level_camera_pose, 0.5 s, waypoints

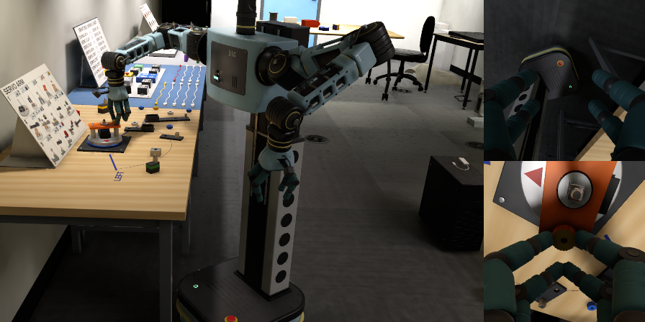R -430 577 1809, 6 100 5, -57 0 82, 17, tips 18 -17 130, 19 17 130, -19 3 128, -19 -6 128. L 104 538 1143, -5 98 17, -96 0 -29, 54, tips 19 35 131, 19 -35 131, -19 -35 131, -19 35 131. Base. Camera 674, 2 37 93, 100 -6 0
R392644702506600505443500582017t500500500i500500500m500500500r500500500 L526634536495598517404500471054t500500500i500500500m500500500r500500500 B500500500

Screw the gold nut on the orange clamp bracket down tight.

R393644701508600503461500592002t500524488i500462476m500470477r500530478 Lt500499500
